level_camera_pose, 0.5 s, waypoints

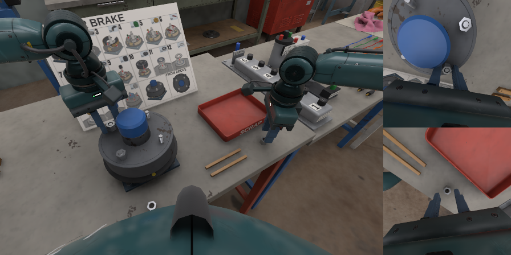R 216 404 339, 1 100 -1, 10 1 99, 34. L -196 332 304, 0 100 -1, -82 0 -58, 25. Base. Camera 450, 0 75 66, 100 0 0
R554601335501600499510501599034 L451583326500600499418500442025 B500500500

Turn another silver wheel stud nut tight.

L451583326501600499515499401025
